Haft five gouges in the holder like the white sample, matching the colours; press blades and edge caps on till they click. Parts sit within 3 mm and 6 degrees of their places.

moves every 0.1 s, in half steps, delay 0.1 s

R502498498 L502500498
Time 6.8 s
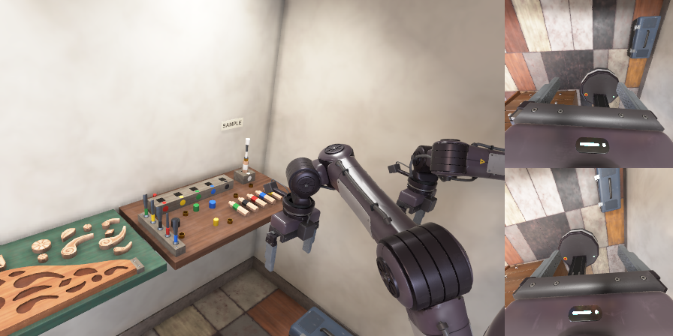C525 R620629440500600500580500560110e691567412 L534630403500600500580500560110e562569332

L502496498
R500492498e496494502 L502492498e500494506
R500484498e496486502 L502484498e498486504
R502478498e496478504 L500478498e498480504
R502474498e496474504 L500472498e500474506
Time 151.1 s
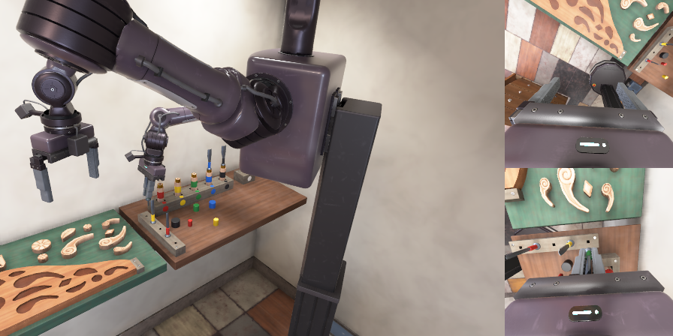C525 R419661514485598486430500572010e498578545 L413594404500600500536500593110e456507346

R564450576
R566458578
R566466580e560466549
R564472580e560458545
R561476583e561462537
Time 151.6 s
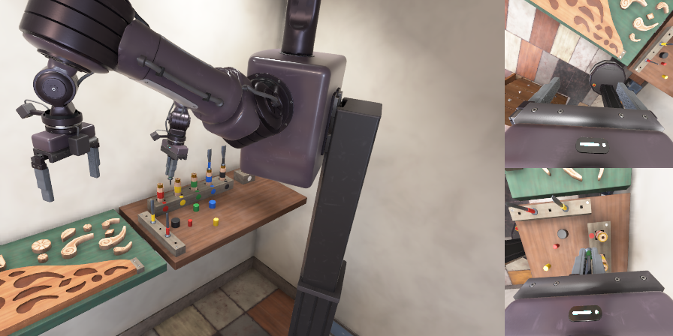C525 R436650535485598486431500572010e516571561 L413594405500600500536500593110e456507346

R561484587
R557496589
R549504586
R537508567
R524506544
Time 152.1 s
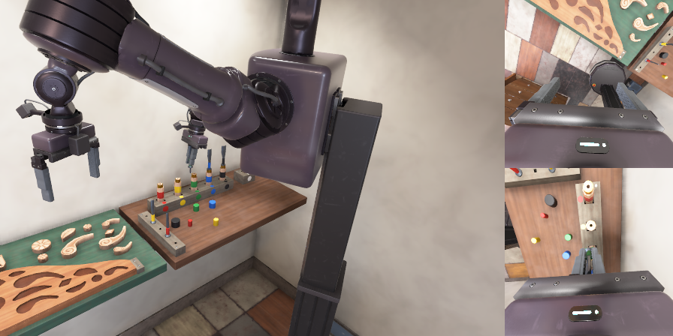C525 R451648559485598485431500572010e532563568 L413594405500600500536500593110e455507346

R512504521
hold
hold
hold
hold
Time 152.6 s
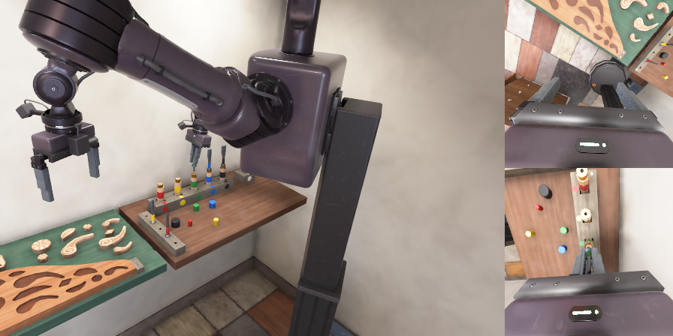C525 R453649563485598486430500572010e535563569 L413594405500600500536500593110e455507346

hold
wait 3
R500496496
hold
R500498496
hold
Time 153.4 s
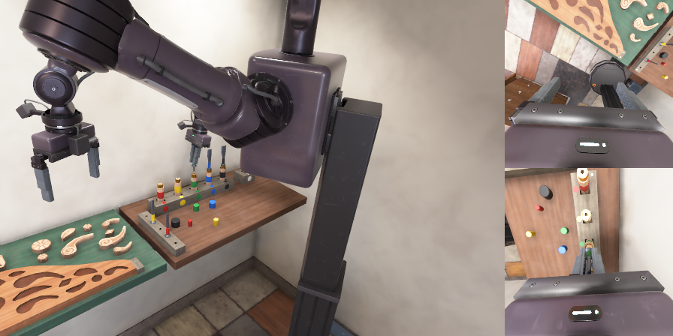C525 R452649563485598486430500572010e534563569 L413594405500600500536500593110e455507346

hold
R504502498
R504508498
R504514500
R504518500
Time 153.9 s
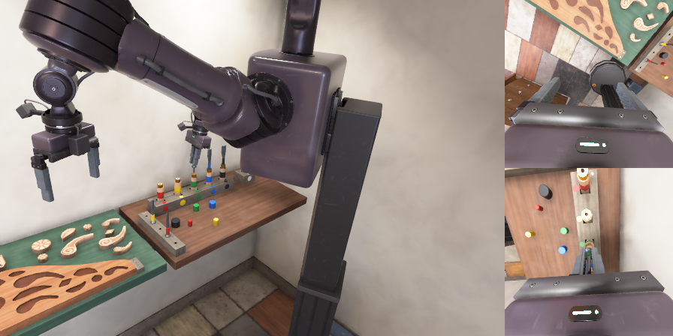C525 R453650563485598486430500572010e534563569 L413594405500600500536500593110e455507346

R502524498
R502528498
R502530498
R502530498
R502526498
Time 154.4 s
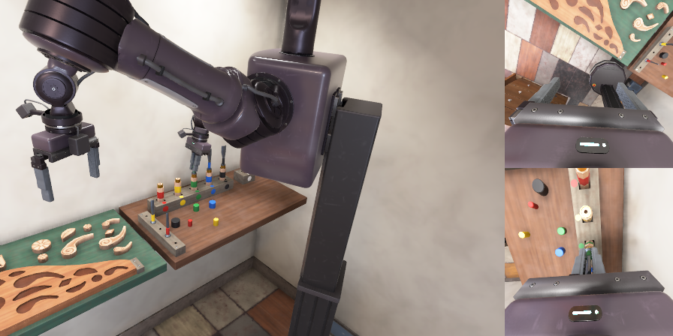C525 R453658563485598486431500572010e533566568 L413594405500600500536500593110e455507346

R502528498
R504530498
hold
hold
hold
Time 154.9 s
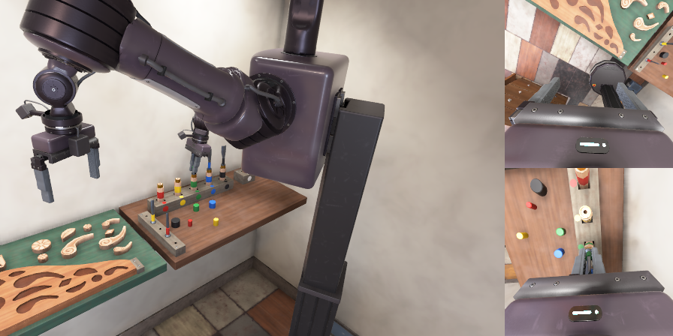C525 R452659563484598486431500572011e532567567 L413594404500600500536500593110e455506347

R506512499
R506502499500500500520
R504500500
R504498498
hold
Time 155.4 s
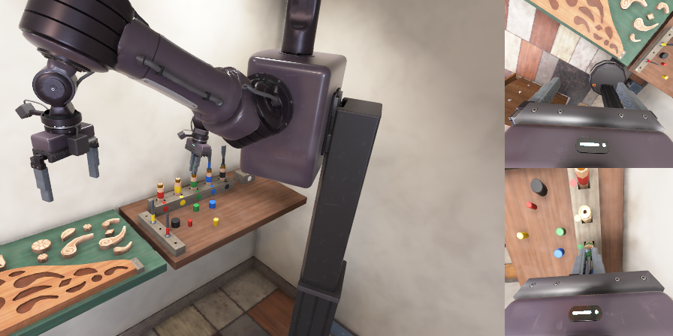C525 R452659563485598485430500572010e533567567 L412594405500600500536500593110e455507347

hold
hold
R502496500
R502484500
R498472496
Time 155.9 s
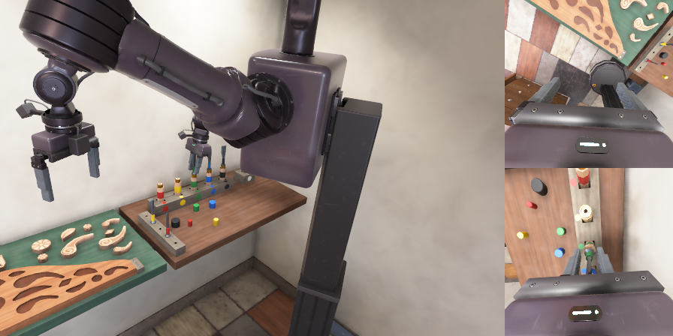C525 R453658563485598485431500572031e533566568 L413594405500600500536500593110e455507346

R487470485
R472476470
R456486446
R450496426500500498503
R459508414
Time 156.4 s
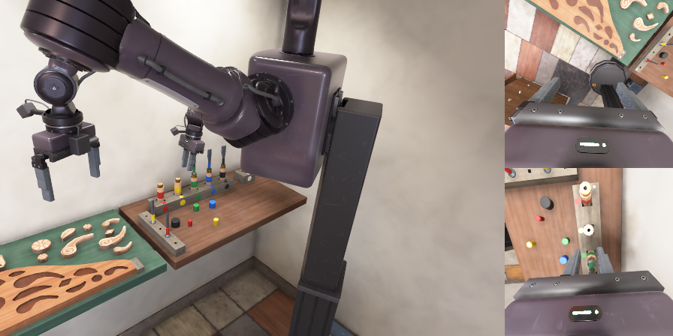C525 R445653554485598485431500572031e529566567 L413594405500600500536500593110e455507346

R474518407
R486530408e466522479
R487538411
R485542414
R485546414
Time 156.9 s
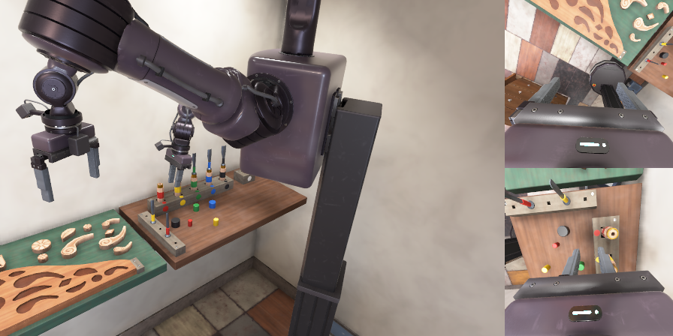C525 R438660530486598485430501572034e518573561 L413594405500600500536500593110e456507346

R483544414
R477540414
R465530419
R456522430500498502500
R460510451
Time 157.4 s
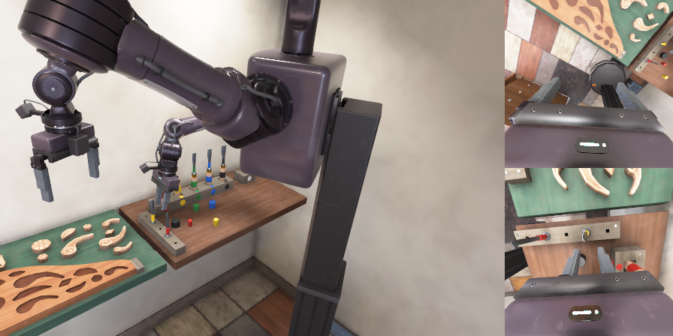C525 R430671507486598485430501572034e507582549 L413594405500600500536500593110e455507346

R472502470
R487498487
hold
hold
hold
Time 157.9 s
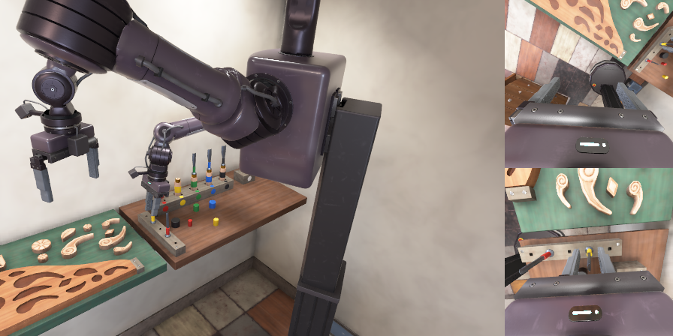C525 R425672501485598485430500571034e500583542 L413594405500600500536500593110e456507346

R502498500
hold
hold
hold
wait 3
R504498504
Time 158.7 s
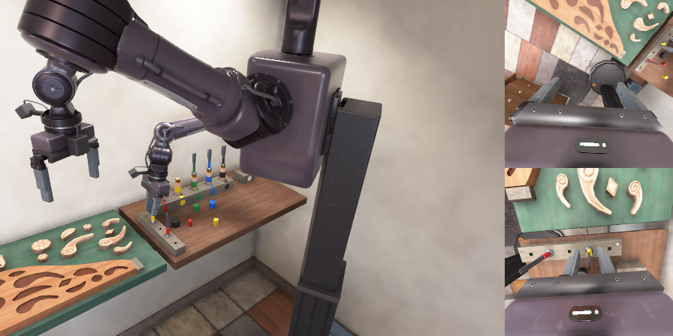C525 R425672501485598485430500571034e500583542 L413594405500600500536500593110e456507346

hold
hold
hold
R506508500
R508516503
R506524502
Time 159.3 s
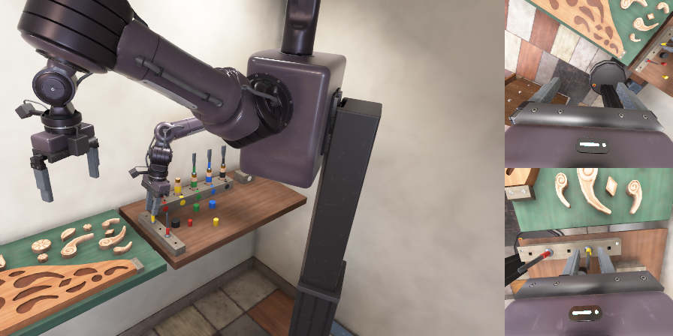C525 R425673501485598485430500571034e500583543 L413594405500600500536500593110e456507346

R504526502
R504524500
R502518500
R502510500
hold
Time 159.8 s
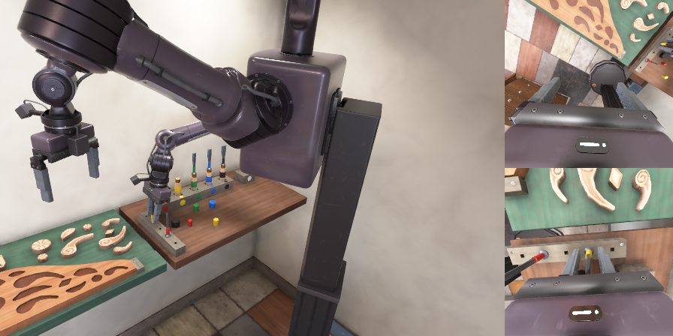C525 R426679502485598485430500571034e500585541 L413594405500600500536500593110e456507346

hold
R504498500500502500466
hold
hold
R502498502
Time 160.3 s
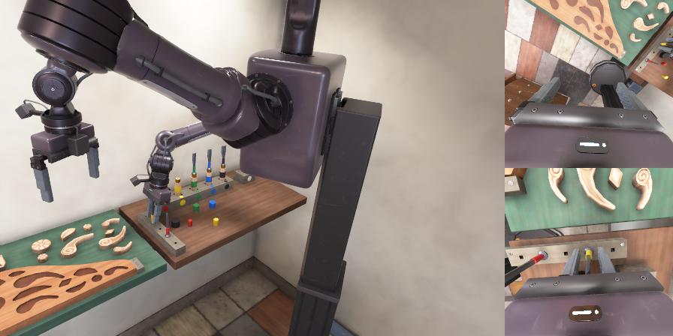C525 R426680502485598485431500572034e500586540 L413594405500600500536500593110e456507346

hold
hold
hold
hold
R502496500
R502482500
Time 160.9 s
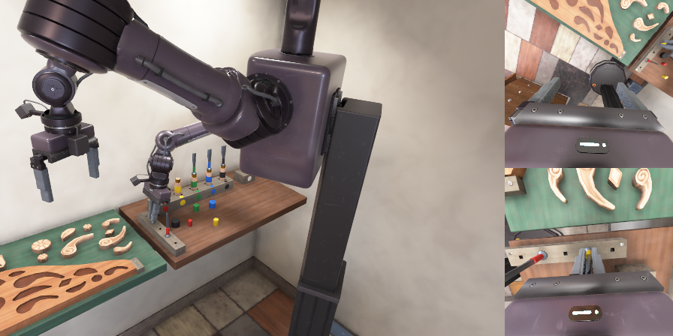C525 R426680502485598485431500572010e500586540 L413594405500600500536500593110e456507346

R502468500
R504454500
R504444502e495476516
R505432512
R508426523
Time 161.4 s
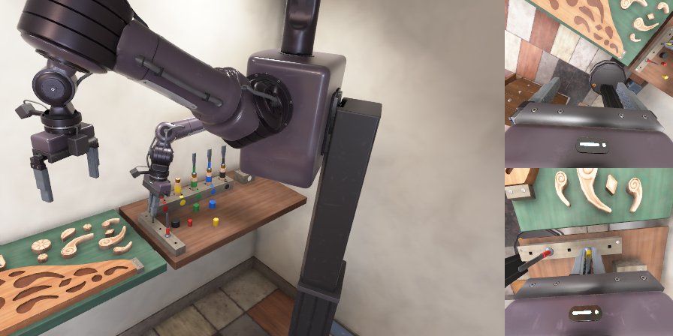C525 R426670502485598485431500572010e501582544 L413594405500600500536500593110e456507346

R516428548
R522436572
R527450587
R528462593
R528470597
